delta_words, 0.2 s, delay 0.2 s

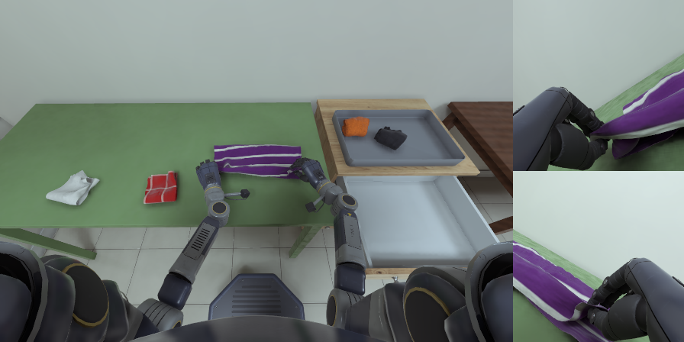R 151 655 448, -44 69 57, -22 -70 67, 0, tips 16 44 123, 21 55 126, 5 53 126, -13 55 122, -29 56 110. L -177 658 454, -22 71 67, 22 71 -67, 0, tips 13 -43 123, 21 -50 125, 5 -53 126, -13 -53 122, -29 -57 110. Base. Head 0 56. Camera 1491, 0 83 56, 100 0 0

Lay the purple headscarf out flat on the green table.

R left 1 up 4 away 4 open 26t499483502i500512500m499515499r500512500l501514499 L left 2 up 4 away 4 open 27t503517502i500482500m499486500r500487500l502488500 B500500500
